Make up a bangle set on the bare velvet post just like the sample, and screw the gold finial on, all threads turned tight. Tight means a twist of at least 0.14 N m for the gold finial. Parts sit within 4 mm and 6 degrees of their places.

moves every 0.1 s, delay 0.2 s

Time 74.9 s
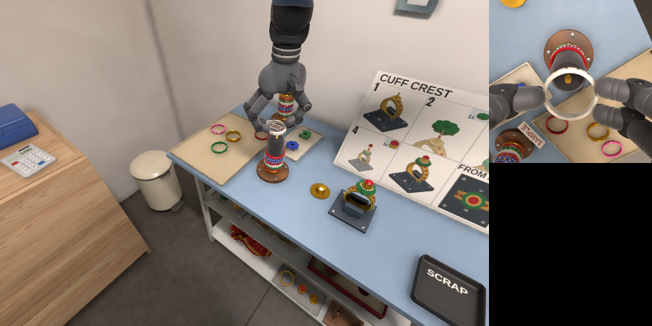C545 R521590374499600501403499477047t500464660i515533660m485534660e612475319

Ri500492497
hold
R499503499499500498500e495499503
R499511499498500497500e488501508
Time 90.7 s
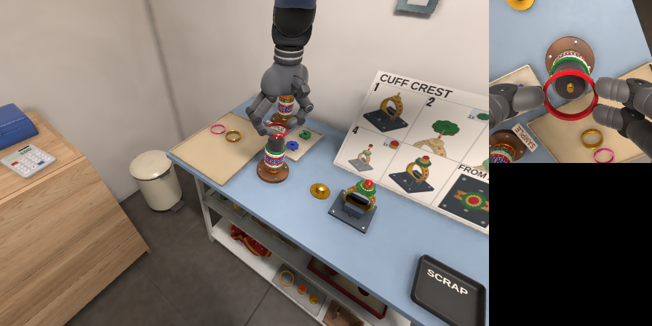C545 R522590373499600499405499467047t500463661i515532660m485534661e612474318

Rt500511496i500490496
Rt500512496
hold
R499500499501500500500i500490496
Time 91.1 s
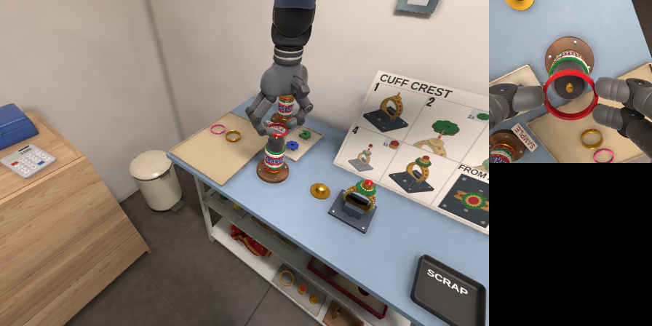C545 R521590373499600499405499467047t500463661i515532659m485533661e612474318

R499505499503500499500t500512495
R499510499504500498500
R498513499504500498500
R498514499503500499500
R499514499
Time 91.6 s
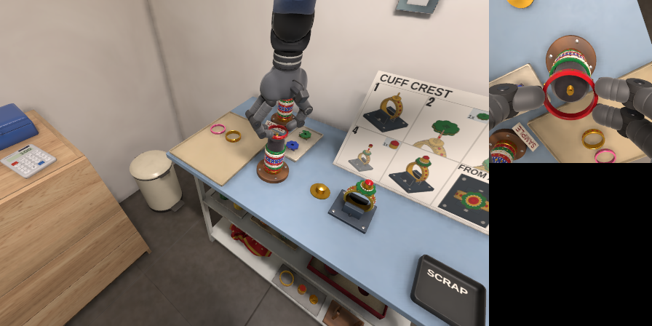C545 R521593373501600503405502467047t500463661i515532659m485533661e612474319

R500514499t500509497i500492497m500493498
R499516499t500503499i500497499m500498499e500508506
R499516500t500499500i500501500m500501501
R498509500t500498502i500502501m500502504
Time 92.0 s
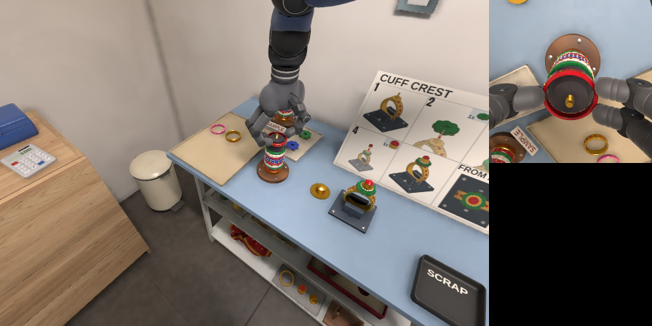C545 R521599373502600505405503468047t500463661i515532659m485533661e612478321

Rt500496506i500504503m500504506
Rt500495508i500506508m500505508
Rt500495506i500505506
Rt500496503i500504506m500501502
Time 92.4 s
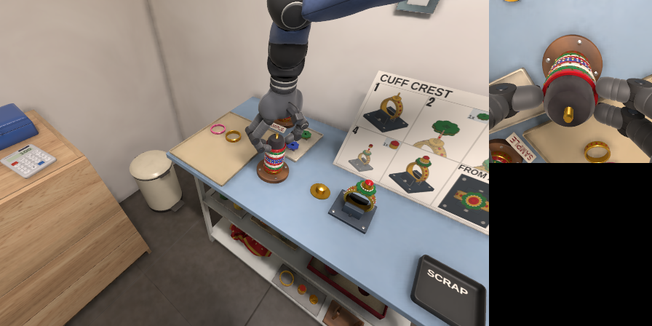C545 R521604373502600505405503468051t500461664i515534661m485536665e612479323

Rt500500499m500501500
R499497499t500502497i500500499m500499497
R499485499t500504496i500499498
R498472500500499500500
